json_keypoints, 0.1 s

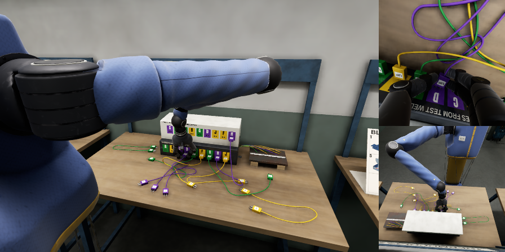R 790 -223 45, 34 1 -94, -22 97 -7, 14, tips 0 -19 175, 15 15 176, -15 19 178. Base. Camera -222 -562 667, 88 27 -38, 29 -96 -2
{"arm": {"points": [749.2, -224.0, 157.6, 794.0, -239.2, 46.0, 786.4, -206.2, 43.6], "thumb": [0.0, -19.4, 174.8], "index": [15.2, 15.2, 176.5], "middle": [-15.2, 19.1, 177.6]}, "base": [0.0, 0.0, 0.000]}

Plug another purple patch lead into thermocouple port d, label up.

{"arm": {"points": [754.1, -231.4, 160.1, 794.6, -236.1, 46.8, 788.2, -217.1, 45.5], "thumb": [0.0, 2.3, 164.8], "index": [15.2, -1.6, 169.6], "middle": [-15.2, -0.4, 169.6]}, "base": [-0.1, 0.0, 0.000]}
